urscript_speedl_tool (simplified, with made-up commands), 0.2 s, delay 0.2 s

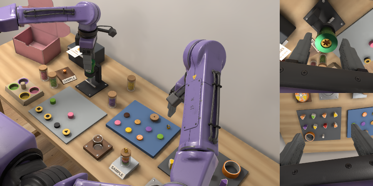R 174 675 615, 0 100 0, -82 0 57, 94. L -138 846 1053, 0 100 0, -8 0 -100, 57. Base. Camera 983, 5 69 72, 100 -7 0

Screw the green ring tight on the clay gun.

right: speedl(in_tool([0.000, 0.000, 0.000, 0.00, 0.00, 0.00]), a=5)
right: rq_move(0)
left: speedl(in_tool([-0.007, 0.008, -0.114, 0.00, 0.00, 0.00]), a=5)
left: rq_move(100)
set_base([0.000, 0.000, 0.00])
